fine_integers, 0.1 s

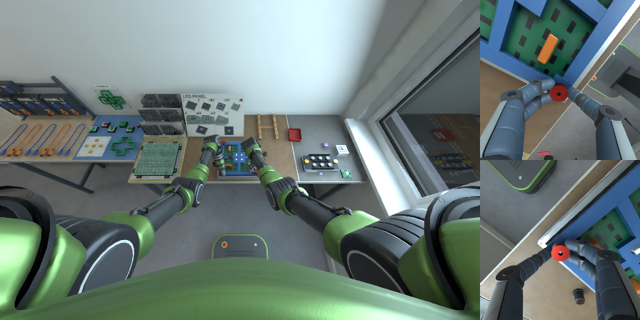R 544 -104 901, 1 1 -100, 61 79 1, 19, tips 0 -20 144, 12 16 146, -12 17 146. L 544 116 901, 1 0 -100, -90 -43 -1, 17, tips 0 18 145, 12 -16 146, -12 -16 146. Base. Head 0 60. Camera 102 1 1815, 50 0 -87, 0 -100 0
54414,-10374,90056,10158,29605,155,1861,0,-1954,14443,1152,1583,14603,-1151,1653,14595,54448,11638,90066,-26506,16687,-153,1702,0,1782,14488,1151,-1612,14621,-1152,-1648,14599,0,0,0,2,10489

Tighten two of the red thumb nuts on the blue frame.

54349,-10340,90146,19209,24864,64,361,0,-738,14030,1151,659,14293,-1152,713,14282,54376,11769,90140,-19706,24396,59,227,0,320,13913,1151,-580,14211,-1151,-729,14259,15,-6,1,-12,10487
